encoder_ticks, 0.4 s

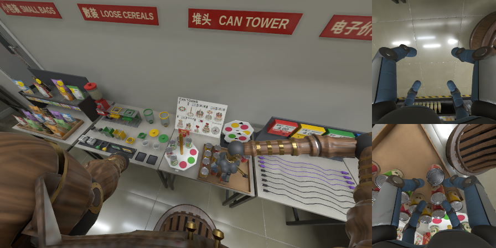R joints 43 83 -127 126 60 -65 -7, 453 -148 120, 1 1 -100, -16 99 0, 72, tips 0 -46 179, 45 0 179, 0 46 178, -46 1 179. L joints 33 37 88 94 -37 -94 7, 79 782 27, 0 0 -100, 64 -77 0, 120, tips 0 70 179, 69 0 179, 0 -69 179, -69 0 179. Torso joints 453. Base. Camera 110 19 934, 63 15 -76, 23 -97 0
2540,2995,601,3485,2729,1306,1965,72,0,-46,179,45,0,179,0,46,178,-46,1,179,2424,2468,3048,3112,1626,975,2123,120,0,70,179,69,0,179,0,-69,179,-69,0,179,453,0,0,2048

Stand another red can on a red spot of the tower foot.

2573,2994,566,3507,2697,1314,1992,72,0,-45,179,45,0,179,0,46,178,-46,1,179,2423,2468,3048,3111,1626,977,2124,121,0,70,179,70,0,179,0,-70,179,-70,0,179,453,0,0,2048
